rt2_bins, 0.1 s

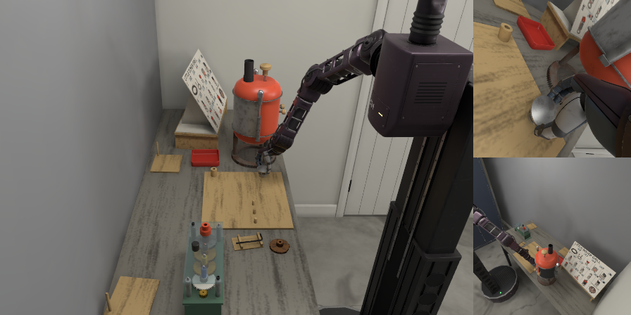R 326 -489 58, 0 0 -100, 46 -89 0, 47, tips 13 6 105, 20 66 105, 5 64 105, -8 33 49, -18 33 44. Base. Camera 552 928 983, -7 -85 -52, -100 6 3

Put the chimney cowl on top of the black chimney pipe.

0 128 128 130 128 128 128 153 128 128 128 128 128 128 128 128 128 128 128 128 128 128 128 128 128 128
